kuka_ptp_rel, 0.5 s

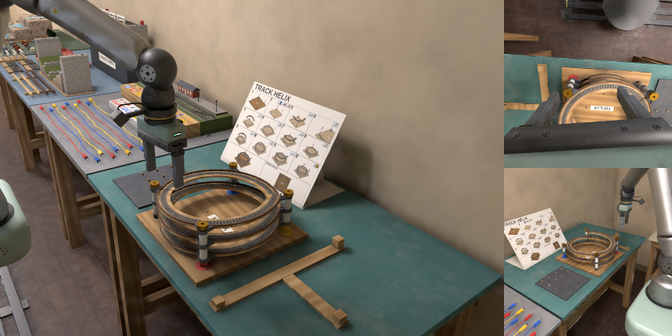R joints 7 18 -41 106 13 61 119, 389 -300 254, 0 0 -100, -15 99 0, 90. Torso joints 513. Base. Camera 36 -1085 691, 54 72 -45, 81 -59 3

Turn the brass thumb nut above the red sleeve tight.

END
